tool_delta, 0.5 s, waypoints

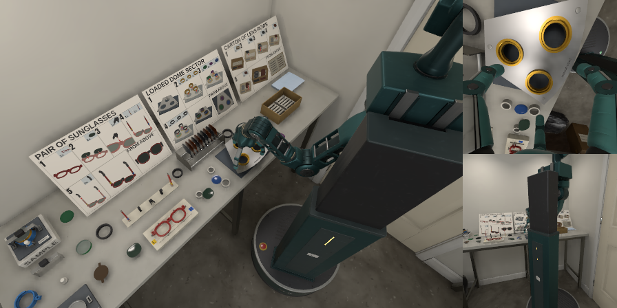R 71 882 622, 0 100 0, 53 0 -85, 134, tips 0 -74 152, 66 38 152, -66 38 152. Base. Camera 965, 2 82 57, 100 -2 0

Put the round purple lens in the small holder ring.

R549493500500500516463t500512500i479488500m520489500 B500500500
